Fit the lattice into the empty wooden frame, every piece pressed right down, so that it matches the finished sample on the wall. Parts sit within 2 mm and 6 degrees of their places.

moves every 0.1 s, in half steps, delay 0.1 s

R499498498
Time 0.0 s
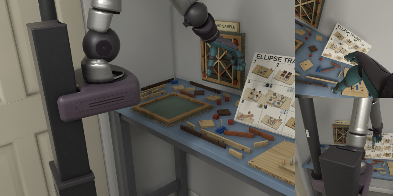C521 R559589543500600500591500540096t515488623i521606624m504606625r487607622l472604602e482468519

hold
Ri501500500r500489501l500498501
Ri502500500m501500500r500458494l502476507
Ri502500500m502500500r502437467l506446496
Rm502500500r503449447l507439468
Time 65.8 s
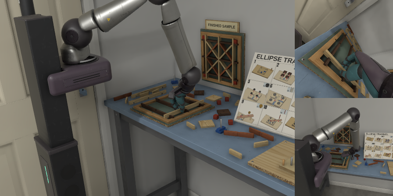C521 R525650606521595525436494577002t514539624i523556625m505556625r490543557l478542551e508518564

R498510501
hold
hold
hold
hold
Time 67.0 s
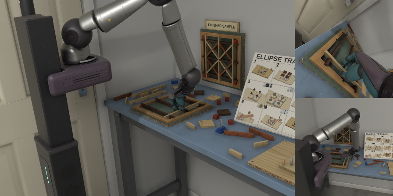C521 R525651606521595525436494577007t514536625i524558625m503558625r490543556l479542551e508519564

Rt501496500i500503500m502503500r500499503l500499503
Rr500498506l501498506
Ri500499500m502499500r500499504l500499505
Rl500500503
Rm501500500r500500502l500500502
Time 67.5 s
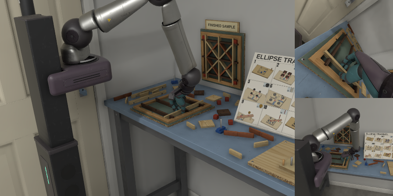C521 R525651606521595525436494577014t515532624i523562625m506562625r490541562l478540557e508519564

Rr500500502
R499496498r500500502
R497484495r500500502l500500501
R496470493498500501500l500499501
R511458502491502504500
R533458517482504509500r500499501e491464559
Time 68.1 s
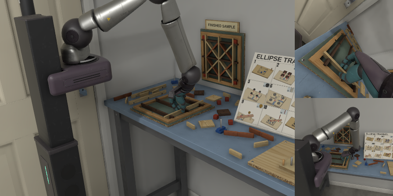C521 R524648606521595524436494577015t515532624i523562625m506562625r490541565l478539560e508518564

R559468535474506515500e498480592
R576480546469508518500e505504609
R577492548466508518500e506520611
R570496545469508515500
R556498538474506512500
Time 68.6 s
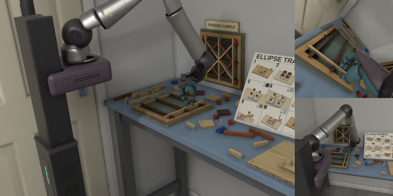C521 R537644612511599505440503580015t515532624i523562625m506562625r490540566l478539560e507515581

R543502529482506509500
R528506517487504506500
R515510509
R507512503
R500514500
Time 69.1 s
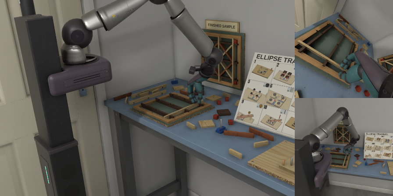C521 R545645617505600493442508581015t515532624i523562625m506562625r490540566l478539560e508521593

R497516499
R497516499
R499520498
R499520498
R501520497i501503501
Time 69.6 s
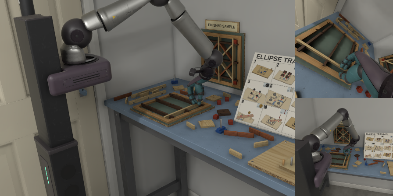C521 R544647617505600494442508581013t515532624i523559624m506560624r490540566l478539560e509523594

Rm500503501
Ri501505502
hold
Ri501506503m501503502
hold
R498504497m501503502
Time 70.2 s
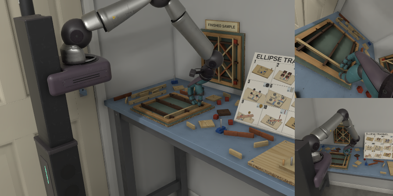C521 R545647617504600494442508581014t515531625i524559625m506561625r490540566l478539560e509524594

R498488497i500507502m500503501
R484468501t500498500i500510501m500506501
R461448509503500498500i500509501e477438494
R429442516507500496500i500501499m500501499e468420488
R396454520508500495500i500497499m500498499e465418483
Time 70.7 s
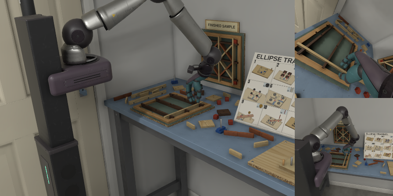C521 R542642618505600494442508581023t515530625i524569627m507567626r490540566l478539560e508519594

R375472525510500493500i500496499e464428481
R364486530511500495500e469440478
R362494534513500494500e475454473
R362498538513500494500e484468468
R367498549514500493500e491480465
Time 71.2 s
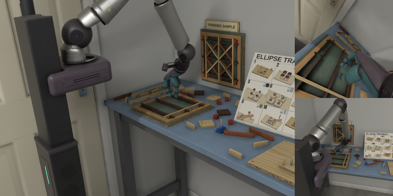C521 R516638624510599502443504582020t515530625i524565626m507565625r490540566l478539560e501504589

R374498564514500493500e504496462
R387500579514500493500e514514460
R398500593514500493500e530540454
R414502602516500492500e541566446
R431502606514500493500e555602428
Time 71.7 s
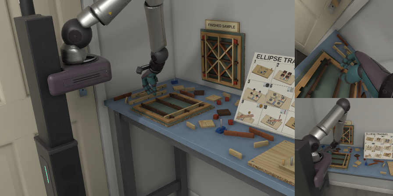C521 R493638640515598512443499582020t515530625i524565626m507565625r490540566l478539560e501504582

R441506603513500494500e566656399
R454512597513500494500e562694397
R464518584511500495500e544704418
R482528564508502495500e526660456
R497534543
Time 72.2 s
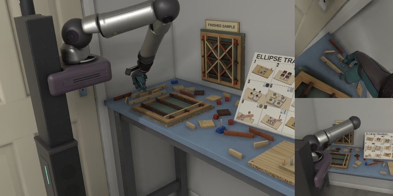C521 R482641661519596520442495582020t515530625i524565626m507565625r490540566l478539560e513534565

R503534522503502498500
R502526511
hold
R500506500
R499502498
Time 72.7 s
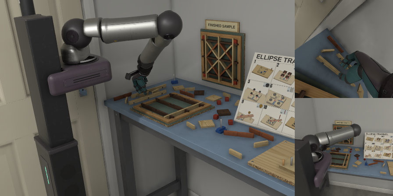C521 R482646665521595521443494582020t515530625i524565626m507565625r490540566l478539560e515549564

hold
hold
hold
R497506495
R496516493
R498526497
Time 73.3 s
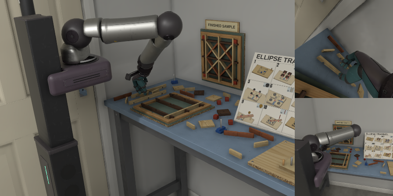C521 R482647665521595521443494582020t515530625i524565626m507565625r490540566l478539560e515550564

R503532501t500505500i500494500m500495500
R505530504
R502526503t500505500i500494500m500495500
Rt500505500i500494500m500494500
R500506500t500505500i500494500m500495500
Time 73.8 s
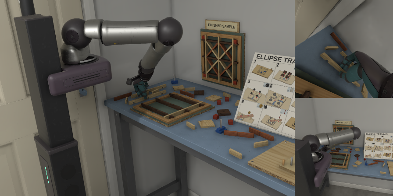C521 R483653665521595521443494582009t515535625i524559626m507559625r490540566l478539560e515555564

Rt500505500i500493500m500494500
Rt500504499i499497499m499498499
Rt501510496i498495497m499496497r500501498l501501498
Rt502516494i498493496m499494496r500500497
R497500499t502517493m500493496r500500497l501501497
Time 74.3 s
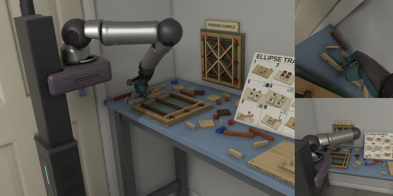C521 R483653666521595521443494582004t515537625i524555626m506556625r490540565l479539559e515556564

Ri498491497r500500497
Rr500500497l500500498
Rr500500497l500500498
Rt502516495r500500497l500500498
R499496498
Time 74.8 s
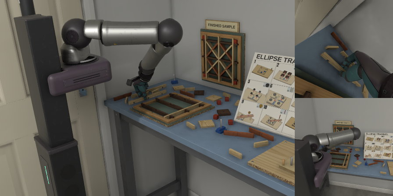C521 R483653666521595521443494582003t515537624i524555626m507556625r490540560l479540555e515556564

R495484496r500501497l500501498
R492468491
R489446483
R492432474t502516494r499501499l500501498
R508428454500498500500
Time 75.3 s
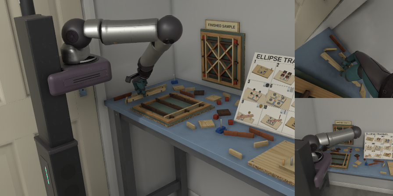C521 R482648664521595521443494582003t515537624i524555626m507556625r490541557l478541553e514553563

R525438433
R549458418500496500500r500501499e462304544
R563480413e456320567
R567498420e461368569
R563512435500498500500e477430549
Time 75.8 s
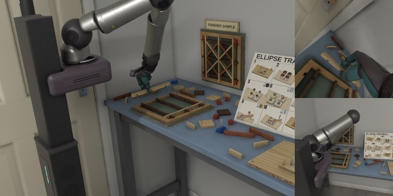C521 R490638650521595522442494581003t515538624i524555626m507556625r490542556l478542551e509522565

R545524459e496484527
R529532479e507514514
R513532494
R507524500499500498500
hold
